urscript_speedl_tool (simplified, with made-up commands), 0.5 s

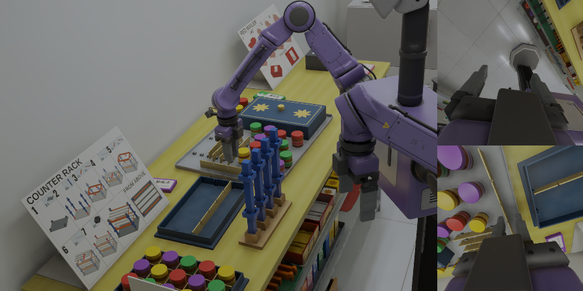R -57 945 1591, 0 100 0, -58 0 -81, 25. L 210 688 934, 0 100 0, -21 0 98, 94. Base. Camera 1035, -5 49 87, 99 11 0

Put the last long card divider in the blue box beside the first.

right: speedl(in_tool([-0.004, -0.016, 0.004, 0.00, 0.00, -0.10]), a=5)
right: rq_move(187)
left: speedl(in_tool([0.000, 0.000, 0.000, 0.00, 0.00, 0.00]), a=5)
left: rq_move(0)
set_base([0.000, 0.000, 0.000])
